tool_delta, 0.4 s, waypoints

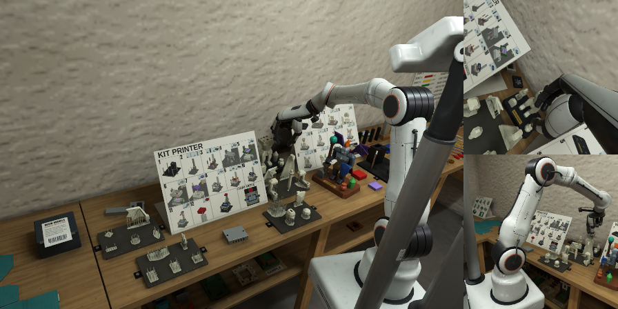R 273 666 1278, -1 99 13, -88 -8 47, 28, tips 22 42 177, 33 92 178, 9 91 178, -14 57 94, -30 55 84. Base. Camera 853, 3 51 86, 100 -6 0

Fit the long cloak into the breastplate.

R509464504510508549501t500500500i500500500m500500500r500500500l500500499 B500500500
